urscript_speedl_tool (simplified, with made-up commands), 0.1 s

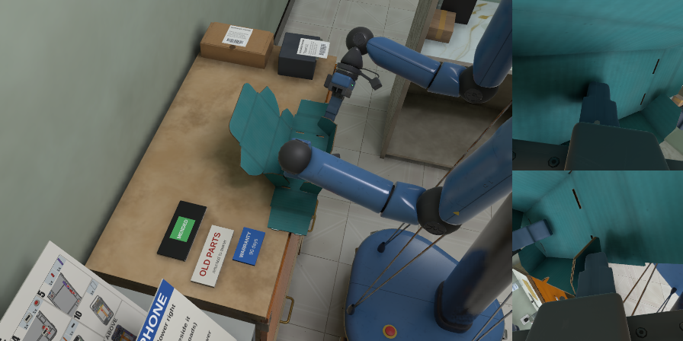R 207 1002 934, -34 69 -63, 33 72 61, 0. L 121 1023 804, 14 80 58, 20 -60 78, 0. Base. Camera 1040, 0 80 60, 100 -1 0

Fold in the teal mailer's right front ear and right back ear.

right: speedl(in_tool([-0.008, -0.089, 0.094, 0.00, 0.00, 0.00]), a=5)
right: rq_move(255)
left: speedl(in_tool([0.000, 0.000, 0.000, 0.00, 0.00, 0.00]), a=5)
left: rq_move(255)
set_base([0.000, 0.000, 0.00])
